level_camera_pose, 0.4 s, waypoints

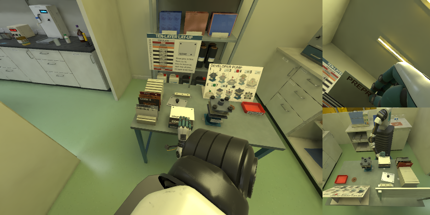R 134 590 470, 14 -15 98, -12 -98 -14, 0, tips 16 42 124, 22 53 126, 4 52 124, -12 52 121, -27 50 109. Base. Head -52 46. Camera 706, 0 72 70, 100 0 0
R533647368514485598488402486000t500500500i500500500m500500500r500500500l500500500 B500500500 E500500

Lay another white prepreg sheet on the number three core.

R533651367514484598488402486000t503534480i497477488m501492496r500497498l500501500
